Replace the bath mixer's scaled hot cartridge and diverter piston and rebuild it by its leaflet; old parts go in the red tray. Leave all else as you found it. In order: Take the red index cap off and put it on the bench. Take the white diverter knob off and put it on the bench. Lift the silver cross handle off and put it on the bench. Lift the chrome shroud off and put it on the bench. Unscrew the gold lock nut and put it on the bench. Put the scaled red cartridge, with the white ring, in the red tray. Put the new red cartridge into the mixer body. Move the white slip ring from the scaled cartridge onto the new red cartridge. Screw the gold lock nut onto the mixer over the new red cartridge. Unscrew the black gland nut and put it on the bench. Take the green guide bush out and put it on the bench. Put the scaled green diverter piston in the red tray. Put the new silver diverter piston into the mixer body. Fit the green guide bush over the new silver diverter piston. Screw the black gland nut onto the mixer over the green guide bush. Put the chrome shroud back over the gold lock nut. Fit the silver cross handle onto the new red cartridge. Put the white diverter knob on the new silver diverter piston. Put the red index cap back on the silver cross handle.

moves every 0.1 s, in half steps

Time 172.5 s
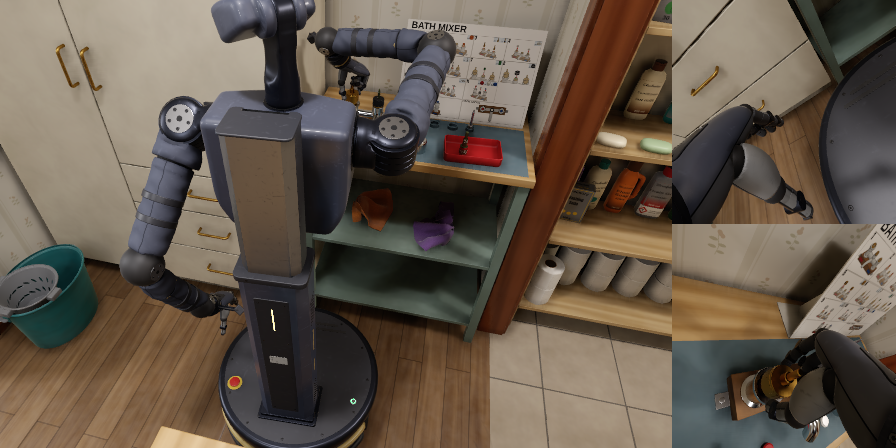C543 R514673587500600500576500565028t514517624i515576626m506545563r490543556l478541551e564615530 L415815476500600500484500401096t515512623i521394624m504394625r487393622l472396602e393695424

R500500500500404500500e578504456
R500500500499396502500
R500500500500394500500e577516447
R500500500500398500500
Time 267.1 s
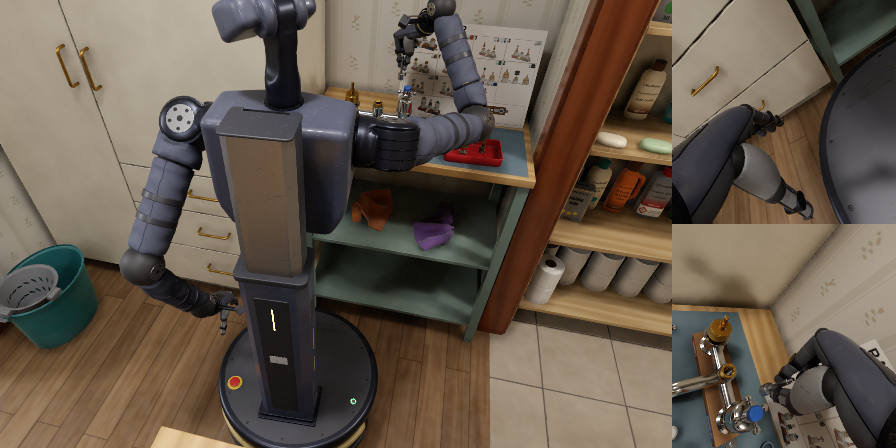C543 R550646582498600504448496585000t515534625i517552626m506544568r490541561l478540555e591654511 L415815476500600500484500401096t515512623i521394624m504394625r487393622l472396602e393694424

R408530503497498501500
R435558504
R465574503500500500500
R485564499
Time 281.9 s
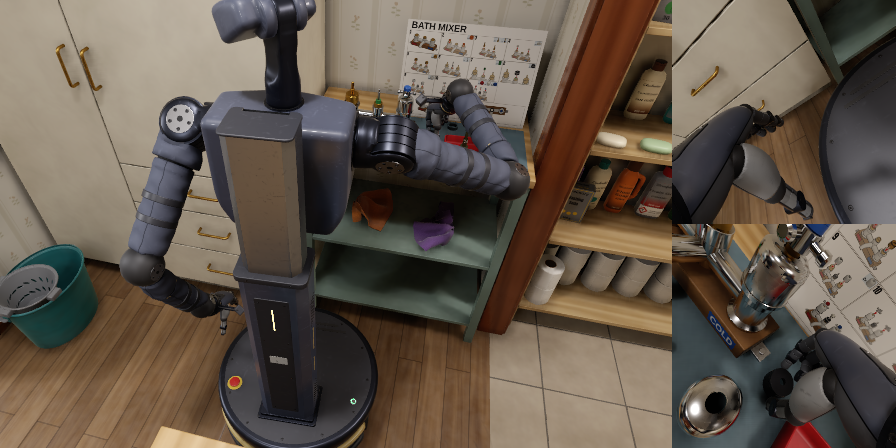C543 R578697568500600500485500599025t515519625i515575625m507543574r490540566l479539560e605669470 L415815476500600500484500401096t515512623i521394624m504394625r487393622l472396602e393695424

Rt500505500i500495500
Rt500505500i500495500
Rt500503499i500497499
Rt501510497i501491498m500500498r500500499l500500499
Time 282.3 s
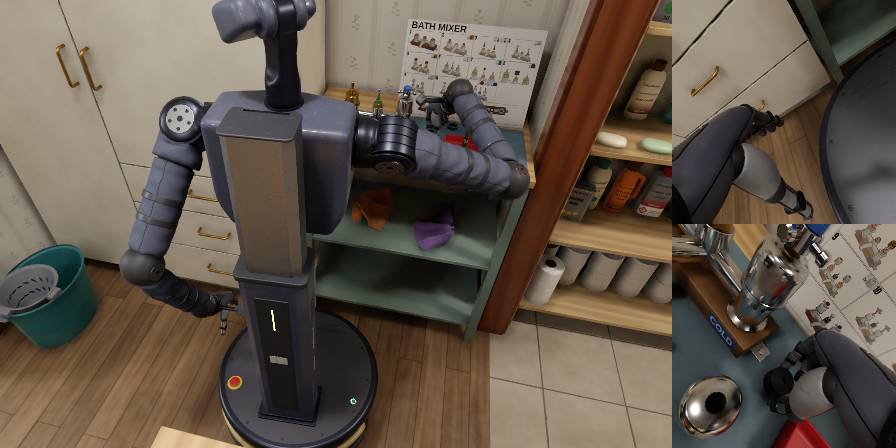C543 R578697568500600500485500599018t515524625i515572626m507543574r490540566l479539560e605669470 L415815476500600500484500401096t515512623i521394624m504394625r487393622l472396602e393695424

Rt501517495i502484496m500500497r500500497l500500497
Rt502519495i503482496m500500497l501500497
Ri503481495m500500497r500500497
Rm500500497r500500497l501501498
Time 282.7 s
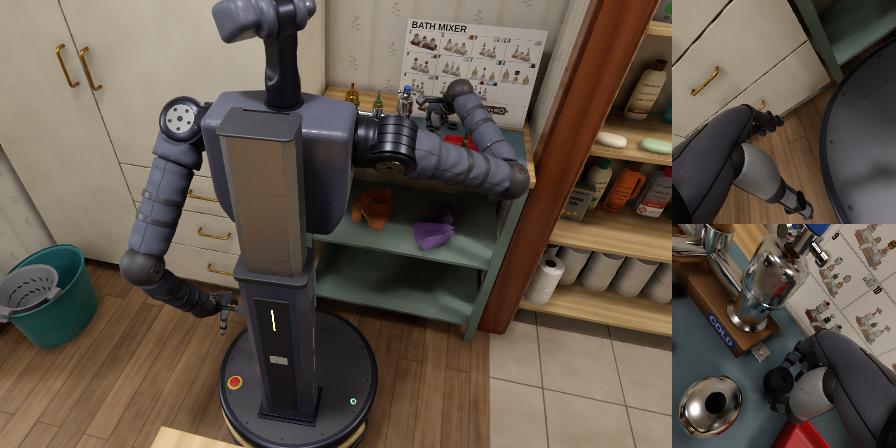C543 R578697568500600500485500599016t515526624i516571625m507543570r490540562l479539557e605669470 L415815476500600500484500401096t515512623i521394624m504394625r487393622l472396602e393695424

Rm500500497l500500498
Rm500500497r500500497l500500498
Rm500500497l500500498
Rm500500497r500501497l500501498e509478499
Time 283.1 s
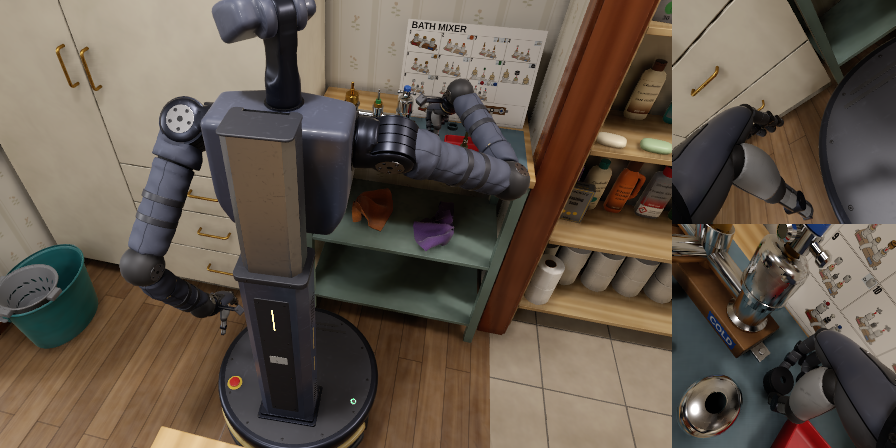C543 R578697568500600500485500599016t515526624i516570625m507543567r490540560l479539554e605669470 L415815476500600500484500401096t515512623i521394624m504394625r487393622l472396602e393695424

Re518452496
R500498500m500501498l500501498e520444496
Rr499501499e518448497
Re513456498
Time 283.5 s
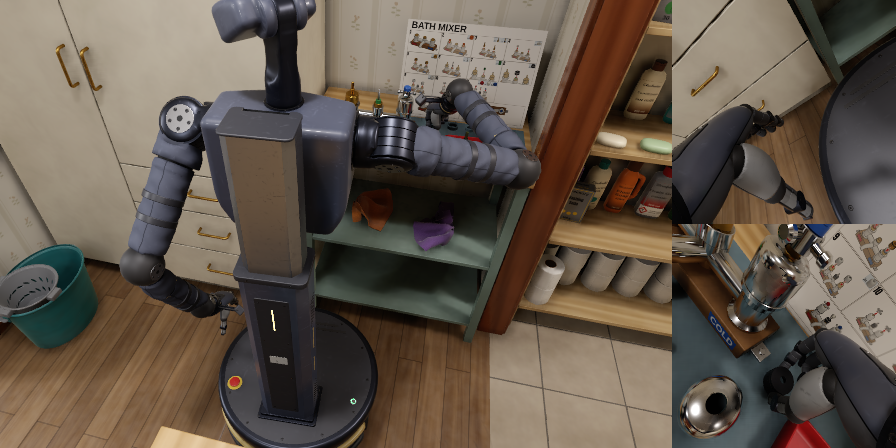C543 R578697568500600500485500599016t515526624i516570625m507544563r490541557l478541552e609658470 L415815476500600500484500401096t515512623i521394624m504394625r487393622l472396602e393695424

Re511458499
Rm500501499r500501499l500501499e508460501
Re508460503
Re506466502
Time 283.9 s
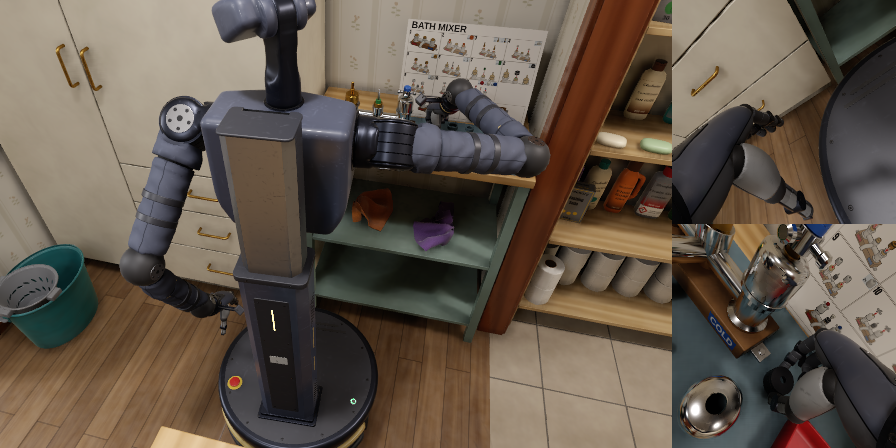C543 R578697568500600500485500599017t515526624i516570625m507545563r490542556l478542551e611650470 L415815476500600500484500401096t515512623i521394624m504394625r487393622l472396602e393695424

Re504472501
R500500500e503470503
Re503470503
Re503472505
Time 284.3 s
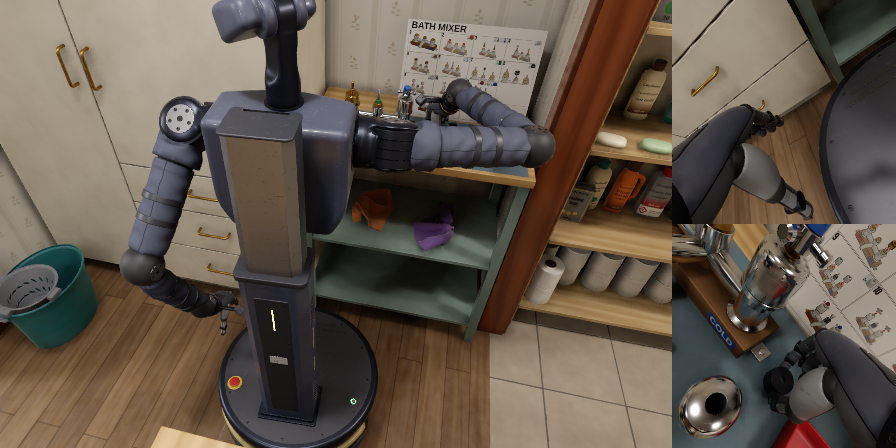C543 R578697568500600500485500599017t515526624i516570625m507545562r490542556l478542551e612643470 L415815476500600500484500401096t515512623i521394624m504394625r487393622l472396602e393695424

Re502476501
Re502478501
Re501474504
Re501472504 Le503502499
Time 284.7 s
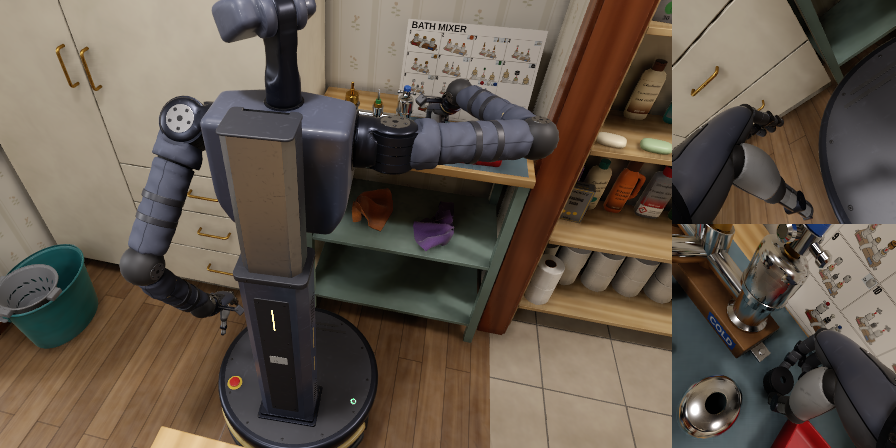C543 R578697568500600500485500599017t515526624i516570625m507545562r490542556l478542551e612638471 L415815476500600500484500401096t515512623i521394624m504394625r487393622l472396602e393694425

Re500472506 Le504502495
Re499476504
Re498472506 Le499498504
Re497472508
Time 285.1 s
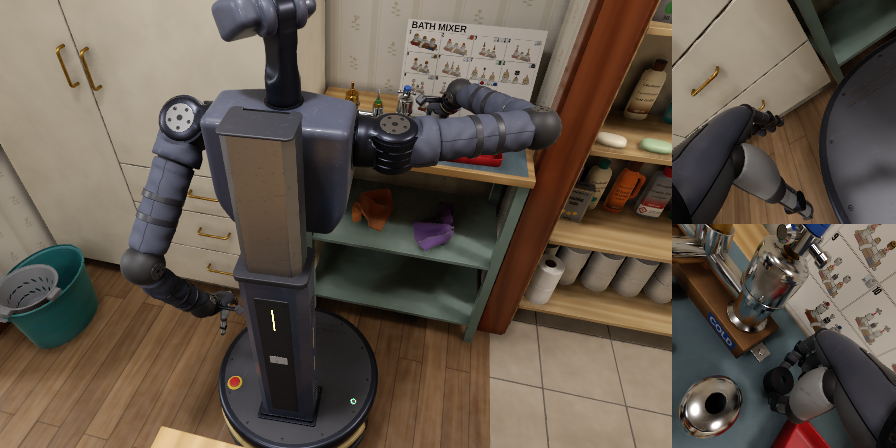C543 R578697568500600500485500599017t515526624i516570625m507545562r490542556l478542551e612632472 L415815476500600500484500401096t515512623i521394624m504394625r487393622l472396602e393694425

Re497470508 Le501502496
Re496470507
hold
hold
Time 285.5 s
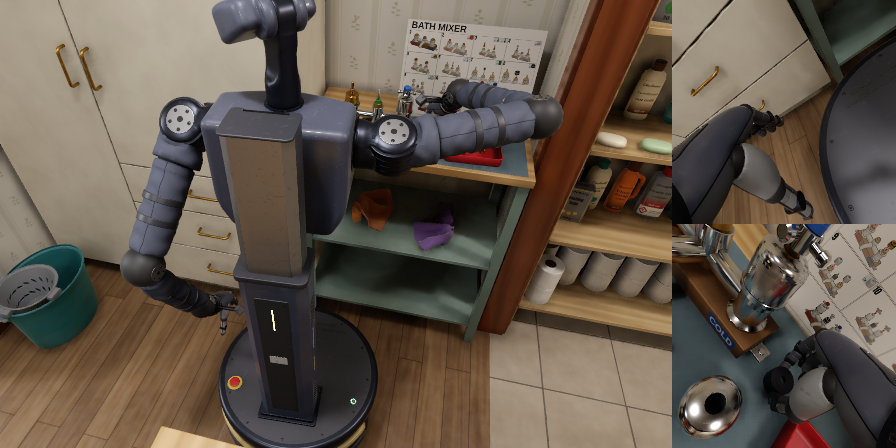C543 R578697568500600500485500599017t515526624i516570625m507545562r490542556l478542551e611627473 L415815476500600500484500401096t515512623i521394624m504394625r487393622l472396602e393695424

hold
hold
R500498500
R500488500
R500474500t503518495i501482495r500501500e503506492
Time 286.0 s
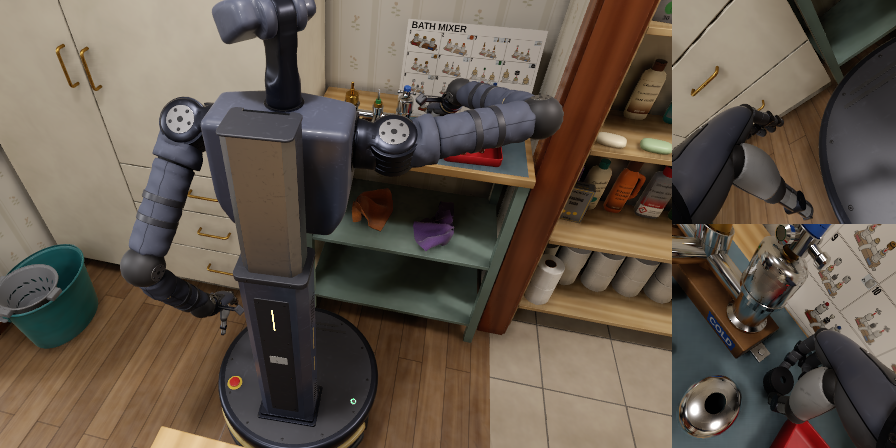C543 R578697568500600500485500599017t515526624i516570625m507545562r490542556l478542551e611627473 L415815476500600500484500401096t515512623i521394624m504394625r487393622l472396602e393695424

R500450500e502502488
R501428498e502496488
R500410500e500486487
R498404499
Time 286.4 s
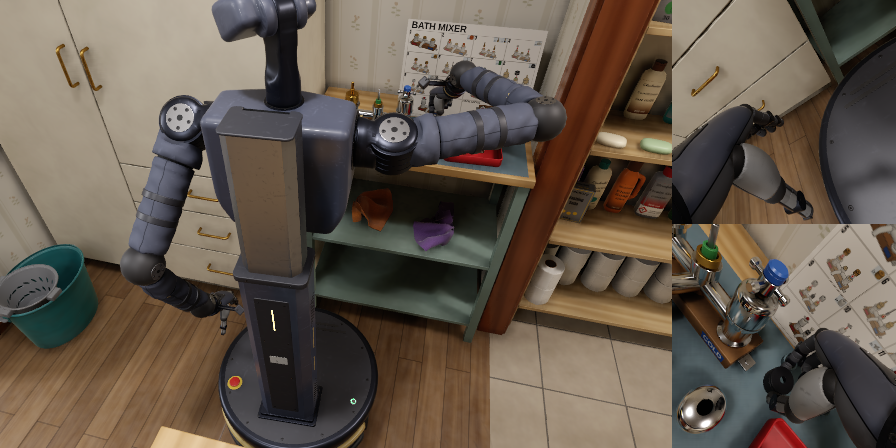C543 R578685568500600500485500599017t517526624i514570625m507545562r490543556l478542550e612626470 L415815476500600500484500401096t515512623i521394624m504394625r487393622l472396602e393694424

R497400501
R495398503
R481406506t500518495
R465416511498496499500
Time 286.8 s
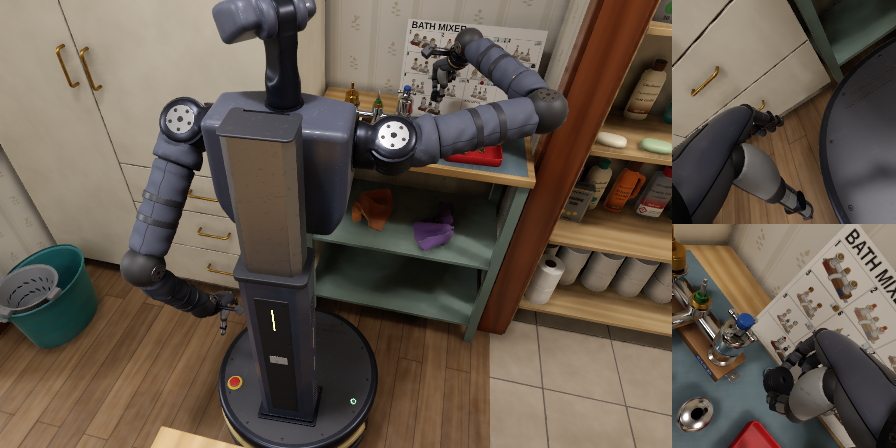C543 R577661569500600500485500599017t517526624i514570625m507545562r490543556l478542550e611621471 L415815476500600500484500401096t515512623i521394624m504394625r487393622l472396602e393695424

R441440520498486499500
R421464528500474500500e482462549
R410490531500470500500e480470554
R408504530503474499500e477476558
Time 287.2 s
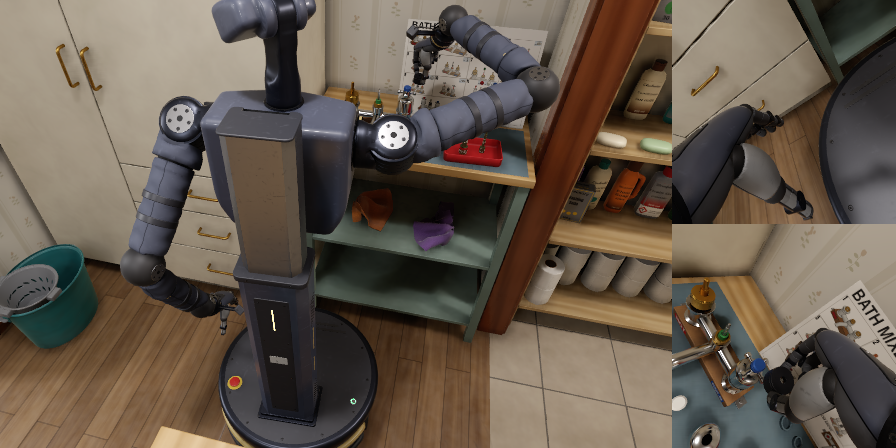C543 R564652573500600500472500596017t516526624i514570625m507545562r490543556l478542550e607614481 L415815476500600500484500401096t515512623i521394624m504394625r487393622l472396602e393694424

R406512530502476501500e473482561
R406512530502474501500e468482563
R417514529500476500500t499518495i503482495
R431518523500480500500
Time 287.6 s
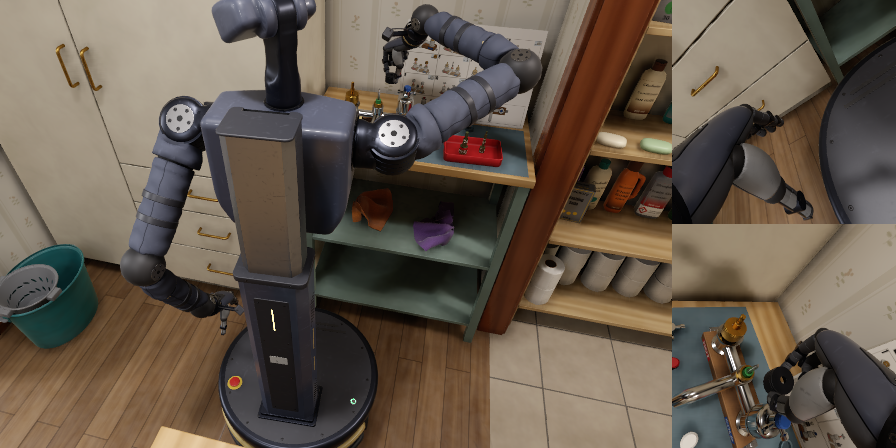C543 R541655580501600500452500588017t516526624i514570625m507545562r490543556l478542550e600610494 L415815476500600500484500401096t515512623i521394624m504394625r487393622l472396602e393695424

R458522513502488501500
R484524505
R496514501
hold
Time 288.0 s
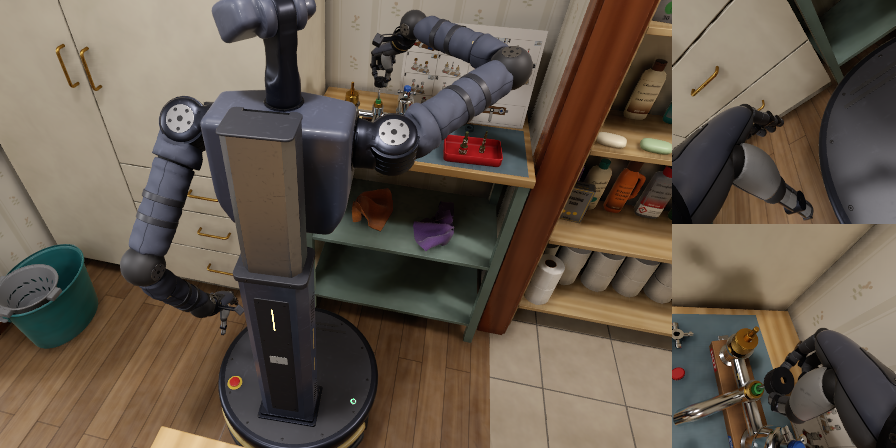C543 R535659582501600501448500585017t514526624i515570625m507545562r490543556l478542550e598611498 L415815476500600500484500401096t515512623i521394624m504394625r487393622l472396602e393695424

hold
R500508500499500502500
R501516498
R501522498
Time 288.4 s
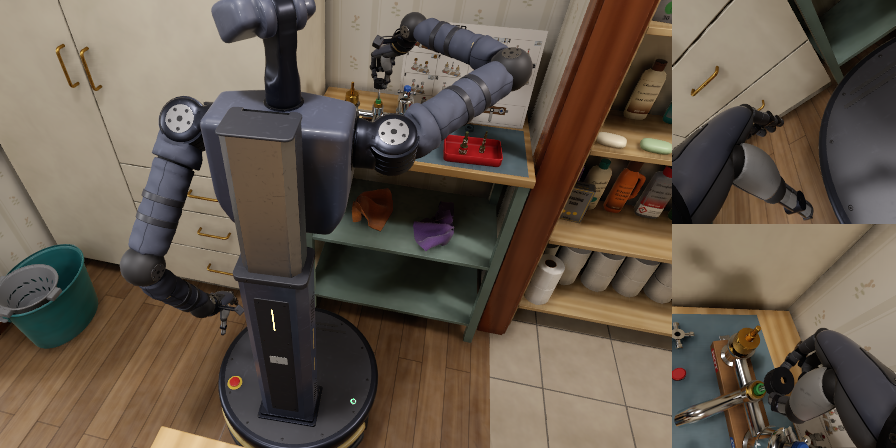C543 R535661581500600501448499585017t514526624i515570625m507545562r490543556l478542550e598612498 L415815476500600500484500401096t515512623i521394624m504394625r487393622l472396602e393695424

R500526500
R498534499
R498540499e501508503
R500540500
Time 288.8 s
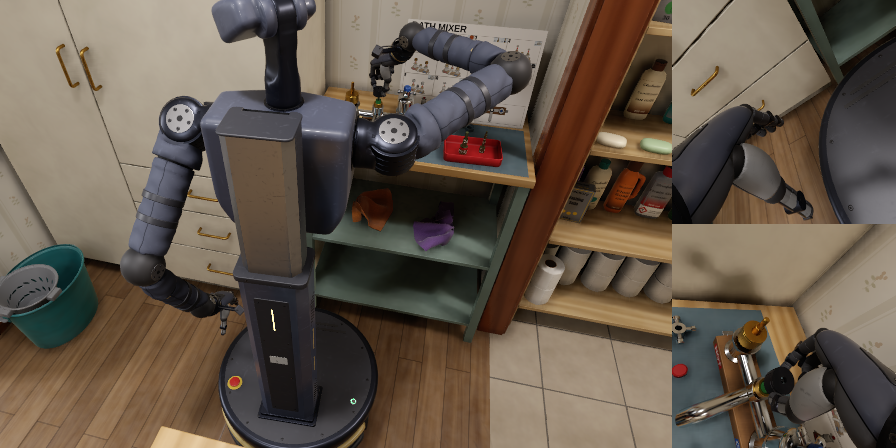C543 R535668581500600501448499585017t514526624i515570625m507545562r490543556l478542550e599614499 L415815476500600500484500401096t515512623i521394624m504394625r487393622l472396602e393695424

R500536500
R500528500
R500518500
R500510500
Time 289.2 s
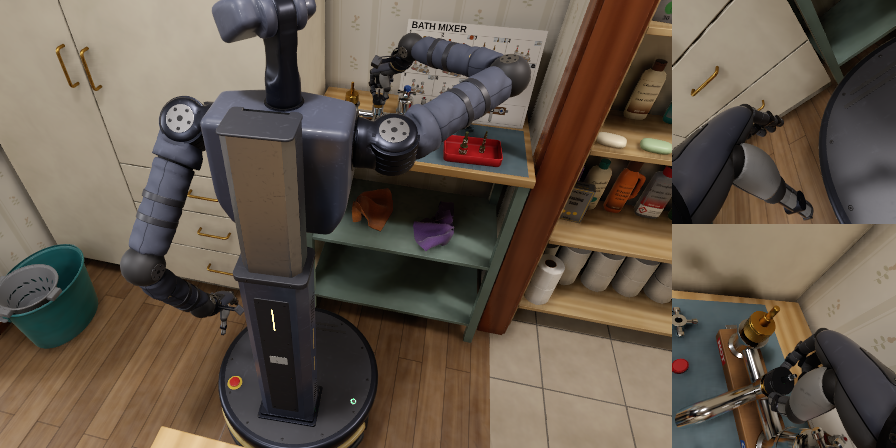C543 R535674582500600501448499585017t514526624i515570625m507545562r490543556l478542550e599616500 L415815476500600500484500401096t515512623i521394624m504394625r487393622l472396602e393695424

hold
hold
R500504500498526499500
R501504498498552499500
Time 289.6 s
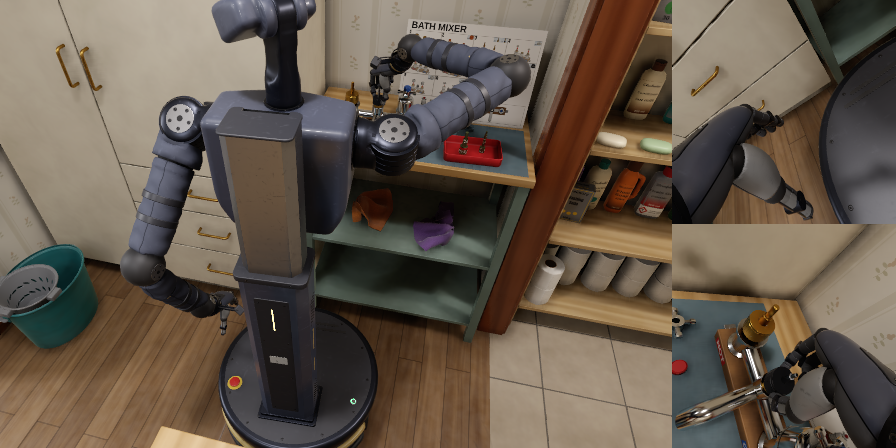C543 R535674582500600501454499589017t514526624i515570625m507545562r490543556l478542550e599616500 L415815476500600500484500401096t515512623i521394624m504394625r487393622l472396602e393695424

R501504498500572500500
R500504500500582500500
R500504500500590500500t504517495
R500504500500598500500
